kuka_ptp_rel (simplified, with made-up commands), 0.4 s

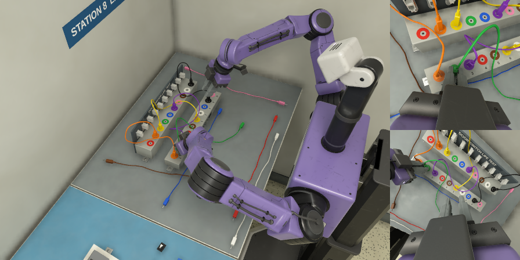R joints 145 44 54 110 -45 -80 32, 512 -163 233, 36 9 -93, 69 -70 20, 21. L joints 126 16 44 107 -96 -34 81, 551 3 58, 52 -30 -80, -50 -87 0, 11. Torso joints 700. Base. Camera 150 740 1149, 27 -59 -76, -91 -42 0

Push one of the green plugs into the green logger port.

R: PTP_REL {A1 0.44, A2 0.09, A3 0.04, A4 0.45, A5 0.11, A6 -0.16, A7 0.38}
L: PTP_REL {A1 2.10, A2 0.71, A3 0.31, A4 1.06, A5 2.69, A6 -0.39, A7 -1.70}
L: GRIP(0.0)
